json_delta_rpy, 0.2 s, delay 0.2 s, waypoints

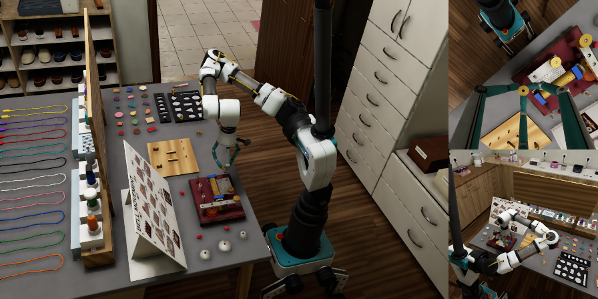R 391 -112 92, 0 -1 -100, 94 35 0, 18, tips 0 -15 199, 13 8 199, -13 8 199. Base. Camera 758 982 1228, -23 -71 -67, -96 26 6

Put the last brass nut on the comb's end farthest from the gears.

{"arm": {"position": {"x": 2.2, "y": 38.8, "z": -6.0}, "rotation": {"roll": 0.4, "pitch": -0.1, "yaw": 18.5}, "grip": 0.02, "thumb": {"thumb_x": 0.0, "thumb_y": 10.4, "thumb_z": -3.3}, "index": {"index_x": -14.6, "index_y": -8.6, "index_z": -6.0}, "middle": {"middle_x": 13.7, "middle_y": -8.3, "middle_z": -4.9}}, "base": {"forward": -0.1, "left": -0.2, "turn_left": 0.0}}
